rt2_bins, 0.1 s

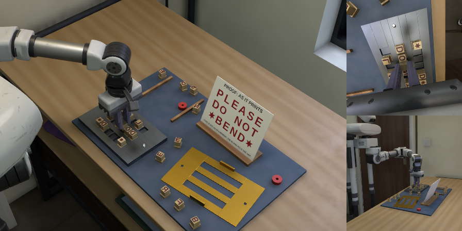R 623 26 53, -1 0 -100, -98 20 0, 16. Base. Camera -46 -636 1036, 56 41 -72, 59 -81 0

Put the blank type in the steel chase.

0 128 128 127 128 128 128 255 128 128 128
